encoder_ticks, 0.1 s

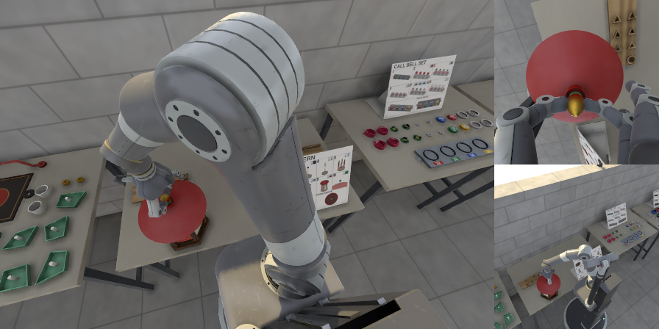R joints -46 15 -4 120 -13 52 48, 392 297 1045, 2 0 -100, 94 -34 2, 20, tips 0 -24 157, 30 95 176, 0 19 159, -30 95 176. Torso joints 821. Base. Camera 9 133 1680, 55 -19 -81, -33 -95 0
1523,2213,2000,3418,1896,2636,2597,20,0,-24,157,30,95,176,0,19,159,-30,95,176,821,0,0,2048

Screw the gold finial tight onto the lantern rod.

1474,2215,1948,3416,1909,2644,2860,5,0,-13,152,30,95,176,0,0,150,-30,95,176,821,0,0,2048
